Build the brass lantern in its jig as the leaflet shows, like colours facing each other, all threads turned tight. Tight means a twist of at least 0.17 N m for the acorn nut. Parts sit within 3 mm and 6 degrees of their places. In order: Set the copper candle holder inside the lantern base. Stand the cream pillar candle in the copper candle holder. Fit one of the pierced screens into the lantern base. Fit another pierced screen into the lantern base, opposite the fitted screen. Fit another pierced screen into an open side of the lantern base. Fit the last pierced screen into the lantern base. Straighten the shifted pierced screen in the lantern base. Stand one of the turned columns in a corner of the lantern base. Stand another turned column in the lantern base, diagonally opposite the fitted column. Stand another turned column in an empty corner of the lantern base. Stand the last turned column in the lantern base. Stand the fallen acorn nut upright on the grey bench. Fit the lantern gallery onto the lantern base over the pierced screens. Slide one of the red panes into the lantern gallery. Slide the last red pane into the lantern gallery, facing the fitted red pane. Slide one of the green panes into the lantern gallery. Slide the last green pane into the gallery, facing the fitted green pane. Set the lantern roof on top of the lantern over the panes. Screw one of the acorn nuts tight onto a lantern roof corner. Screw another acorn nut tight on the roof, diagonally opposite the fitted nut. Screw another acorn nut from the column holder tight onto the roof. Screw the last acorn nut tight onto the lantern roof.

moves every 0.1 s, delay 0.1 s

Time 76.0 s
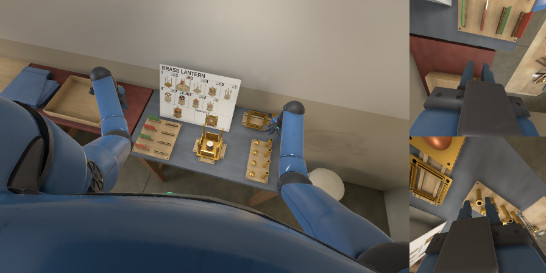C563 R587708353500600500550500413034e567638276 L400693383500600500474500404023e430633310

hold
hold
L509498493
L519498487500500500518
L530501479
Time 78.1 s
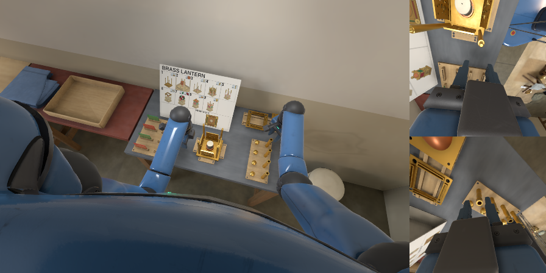C563 R587708353500600500550500413034e567638276 L481702343499600500474500403041e454650267

L548507491
L536510493
L522511497
L510507499
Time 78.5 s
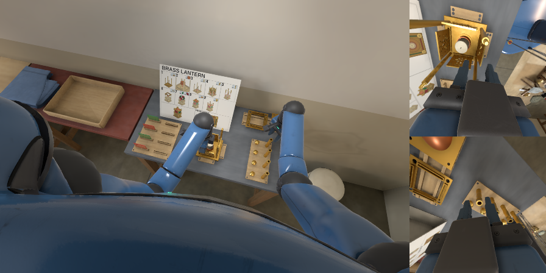C563 R587708353500600500550500413034e567638276 L500706338499600500474500404041e458650271

L503502500
hold
hold
hold
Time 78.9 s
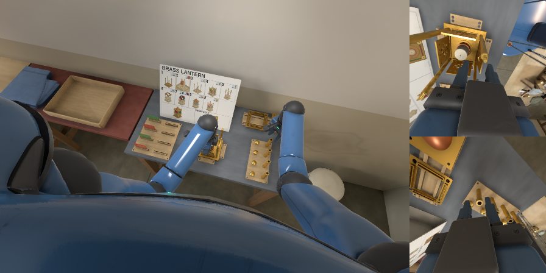C563 R587708353500600500550500413034e567638276 L503708338500600500474500403041e459650271

hold
hold
L500506500
L500511500
L500513499
